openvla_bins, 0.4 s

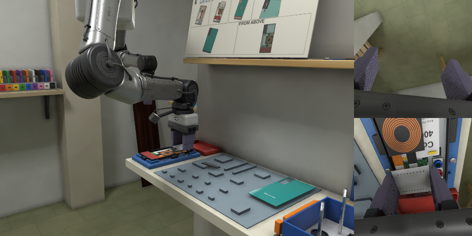R 18 84 938, -1 98 21, -60 -17 78, 47. L -140 -85 1367, -1 98 21, -11 -21 97, 94. Base. Camera 314, 1 -98 -21

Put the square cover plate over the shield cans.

128 131 129 128 128 128 120 128 128 128 128 128 128 255 128 128 128
